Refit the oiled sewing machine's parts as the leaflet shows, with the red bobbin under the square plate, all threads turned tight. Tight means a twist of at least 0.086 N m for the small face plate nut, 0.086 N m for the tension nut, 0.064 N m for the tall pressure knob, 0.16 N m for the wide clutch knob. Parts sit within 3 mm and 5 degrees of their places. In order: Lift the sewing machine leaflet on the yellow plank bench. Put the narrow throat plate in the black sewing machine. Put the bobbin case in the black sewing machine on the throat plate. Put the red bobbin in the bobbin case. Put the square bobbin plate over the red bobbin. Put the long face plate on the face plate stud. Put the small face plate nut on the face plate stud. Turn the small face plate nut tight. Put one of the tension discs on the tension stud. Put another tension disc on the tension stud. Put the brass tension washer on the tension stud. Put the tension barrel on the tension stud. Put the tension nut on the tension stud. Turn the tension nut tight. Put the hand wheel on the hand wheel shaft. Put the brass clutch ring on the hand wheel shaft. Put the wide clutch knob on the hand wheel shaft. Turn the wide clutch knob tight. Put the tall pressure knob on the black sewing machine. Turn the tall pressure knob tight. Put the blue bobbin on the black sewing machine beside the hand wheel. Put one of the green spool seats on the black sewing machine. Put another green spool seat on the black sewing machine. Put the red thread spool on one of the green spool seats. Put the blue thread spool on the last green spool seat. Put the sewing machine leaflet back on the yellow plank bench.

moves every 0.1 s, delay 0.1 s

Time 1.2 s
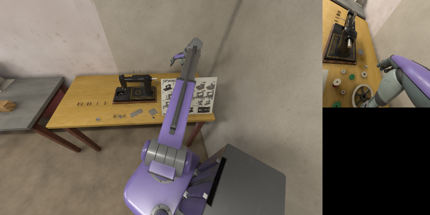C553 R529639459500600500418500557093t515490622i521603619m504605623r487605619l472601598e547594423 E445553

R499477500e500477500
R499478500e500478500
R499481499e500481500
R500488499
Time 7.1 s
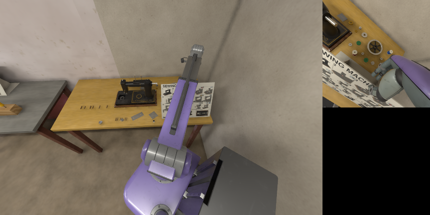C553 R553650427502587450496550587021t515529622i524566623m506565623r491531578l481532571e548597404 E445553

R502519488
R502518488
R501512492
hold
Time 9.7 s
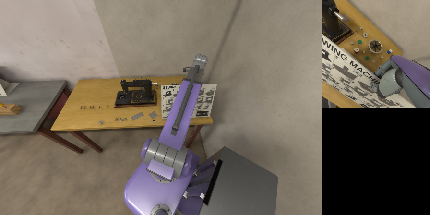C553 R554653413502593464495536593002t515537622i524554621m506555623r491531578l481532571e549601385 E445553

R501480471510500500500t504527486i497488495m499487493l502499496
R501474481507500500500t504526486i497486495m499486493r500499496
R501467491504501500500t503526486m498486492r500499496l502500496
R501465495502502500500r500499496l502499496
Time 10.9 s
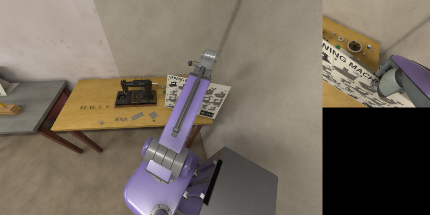C553 R563635405491597480537522590000t514540621i524552620m503553622r492528566l483530558e549588367 E445553

R515499503500522500500r500500497l501500499
R515499503500523499500
R514498503500523499500
R513498503500522499500
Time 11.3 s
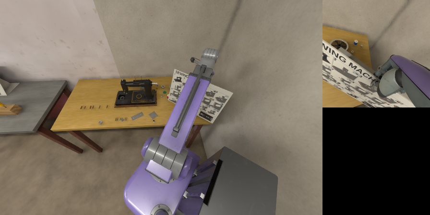C553 R569635406485597483563522575000t514540621i524552620m503553622r492528564l483531556e551588370 E445553

R514499504500522500500
R515499504499522500500
R514499503499522500500
R514499503500522500500i496487495m501486493
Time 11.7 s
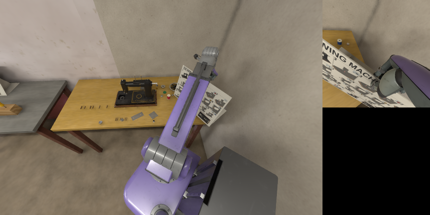C553 R575635408480597488582523552000t514540621i524552620m503553622r492528564l483531556e552587374 E445553

R514499503500522499500
R514498503500522499500
R514498503500522500500m497489494
R514501502500522500500
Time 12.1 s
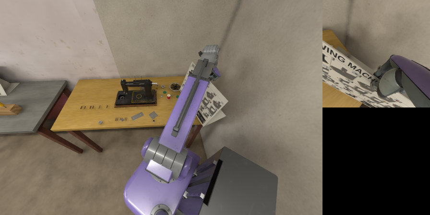C553 R580635409478597495594523525000t515540622i524552620m509553622r492528564l483531556e555587379 E445553

R513507502500519500500
R510514502499515500500m497487493
R506521501499509501500
R503524500
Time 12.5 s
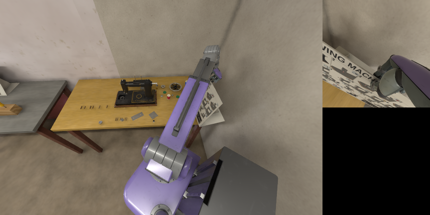C553 R585639410477597500597523501000t515540621i524552620m509553622r492528564l483531556e558589384 E445553

R503525499500500501500
R506524499501500502500
R515520499501500506500
R525515499500500510500
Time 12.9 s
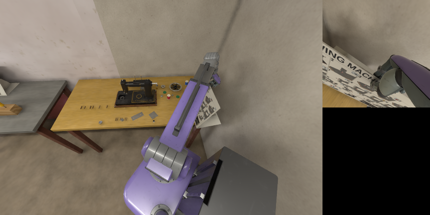C553 R588649410474597500597526500000t515540621i524552620m509553622r492528564l483531556e561597385 E445553

R530511498500500512500
R527510498500500511500
R522509498500499510500
R519509499500500508500
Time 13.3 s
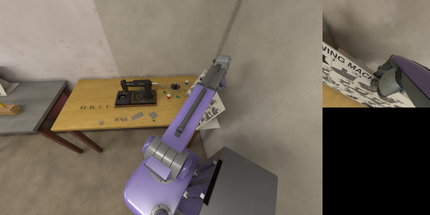C553 R598654410459591500591541500000t515540622i524552620m509553622r492528564l483531556e576600386 E445553

R517508499500500507500
R515507499501500506500
R509504499501500504500
hold
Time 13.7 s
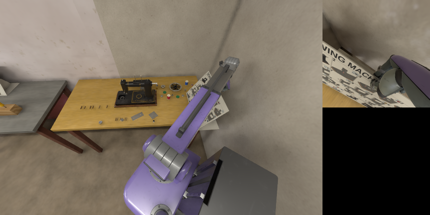C553 R604658410450587500587550500000t515540622i524552620m509553622r492528564l483531556e588603386 E445553

R499500499500500500500t504528485i496489495
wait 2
Rt502515494i499494498m498493497r500500499
Rt500499500i501500500m500499500r500500499
Rm500501500r499500500
Ri500501500r499500500
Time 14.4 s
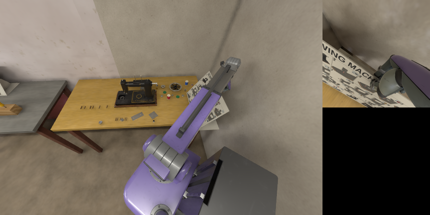C553 R605658409450586500586550500000t516539622i523552620m509553622r493528564l483531556e590603386 E445553

Rt500500499i500501500m500501499r500500499
R499498500i500501500m500502499r500500499
R503492500t500496500i500505502m501505500r500500501l500500501
R507485500t500492500i500510502m500509501r499501505l500500505
R510480500t500491500i500511502m499510501r499501506l500499507
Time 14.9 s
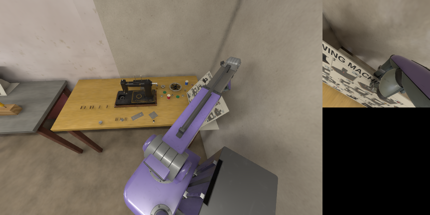C553 R605657409450586500586550500004t515536621i523555621m509556622r492528564l483530556e591602386 E445553

R510480500t500495500r499503507l500501507
R506487500m498503500r500502507l500501505
Rr500501506
Rl500501502
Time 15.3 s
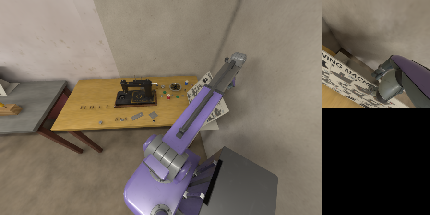C553 R609650410450586500586550500022t515529622i524566623m508566623r491531573l482531564e594597387 E445553

Rr500500502l500501506
hold
R498494500500499500500
R495484501501497500500
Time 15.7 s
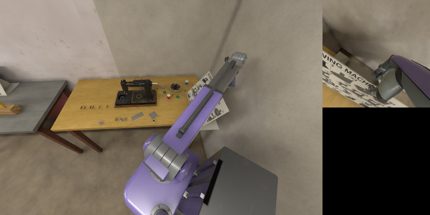C553 R609650410450586500586550500022t515528622i524566623m507566623r492531578l482532570e594597387 E445553

R484478507503490499500l500501501
R468480516506478498500
R454487522509469497500
R447493525510464497500
